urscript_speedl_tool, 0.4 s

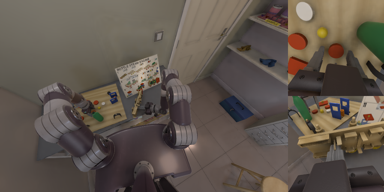R -42 772 348, -87 42 24, 27 0 96, 4. L -454 800 322, 1 100 -1, 15 -1 -99, 62. Base. Camera 836, 0 85 52, 100 0 0

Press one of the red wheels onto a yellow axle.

speedl(in_tool([0.000, 0.000, 0.000, 0.00, 0.00, 0.00]), a=5) # right
rq_move(255) # right
speedl(in_tool([0.000, 0.000, 0.031, 0.00, 0.00, 0.00]), a=5) # left
rq_move(86) # left
set_base([0.000, 0.000, 0.000])
